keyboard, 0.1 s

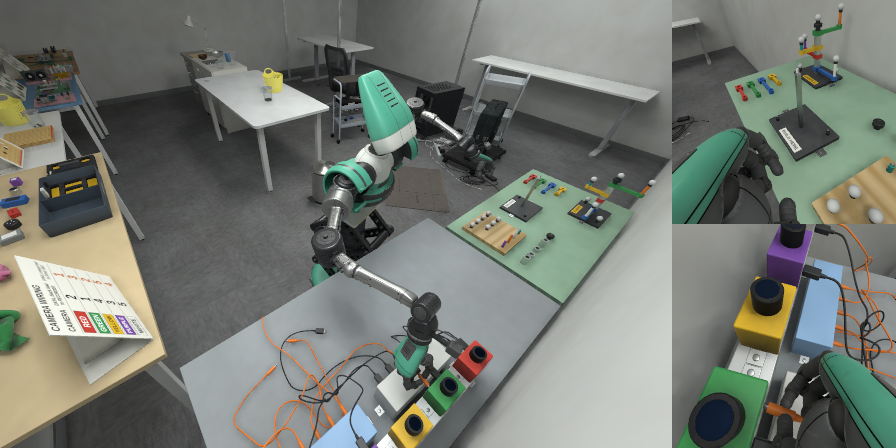R 243 779 259, 50 85 -14, -79 38 -47, 0, tips 15 36 106, 19 55 109, 6 46 62, -10 44 55, -22 42 50. L 769 757 1187, 23 87 -43, -88 1 -47, 14, tips 17 -27 107, 17 -68 108, 6 -43 74, -10 -40 66, -21 -39 59. Base. Camera 1748, 2 68 74, 100 -2 0

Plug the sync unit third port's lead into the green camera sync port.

R> d1 s2 thumb 1 2 -2 index 0 -1 -2 L> x1
